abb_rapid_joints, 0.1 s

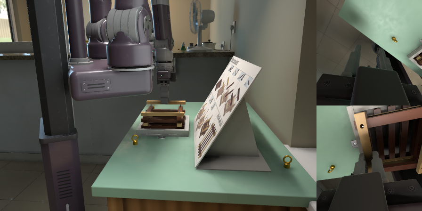R joints -49 17 42 107 1 14 77, 260 40 95, 0 0 -100, -49 -87 0, 15. L joints 27 1 37 119 0 24 -28, 296 308 171, -1 -1 -100, -3 -100 1, 36. Torso joints 784. Base. Camera -151 -907 338, 36 90 -25, 92 -38 -2
T_ROB_R: MoveAbsJ [-48.7,16.9,41.7,106.9,0.5,14.2,77.4], vmax, fine, tool0;
T_ROB_R: g_MoveTo 14.8;
T_ROB_L: MoveAbsJ [26.6,0.6,37.2,118.9,0.1,23.9,-28.5], vmax, fine, tool0;
T_ROB_L: g_MoveTo 35.8;
Set_torso [783.6];
Set_base [0.0,0.0,0.0];

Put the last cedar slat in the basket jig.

T_ROB_R: MoveAbsJ [-48.8,17.5,41.9,106.5,0.5,13.8,77.5], vmax, fine, tool0;
T_ROB_R: g_MoveTo 0.0;
Set_base [0.0,-0.1,0.0];
